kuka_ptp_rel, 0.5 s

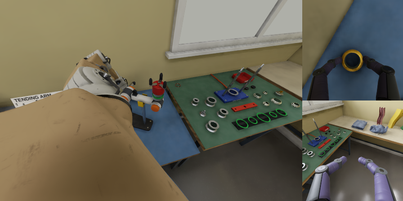R joints 98 67 -70 118 -66 -23 -145, 528 -340 450, 84 15 -51, 17 -99 0, 29, tips 0 -23 146, 0 23 147. L joints 40 81 -108 59 3 16 -162, 253 718 15, 41 11 -91, 26 -97 0, 51, tips 0 33 146, 0 -34 146. Torso joints 549. Base. Head 60 47. Camera 57 70 666, 34 59 -73, 87 -50 0

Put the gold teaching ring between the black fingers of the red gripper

L: PTP_REL {A1 2.20, A2 2.59, A3 0.63, A4 3.19, A5 -2.72, A6 -0.58, A7 -1.91}
L: GRIP(36.0)
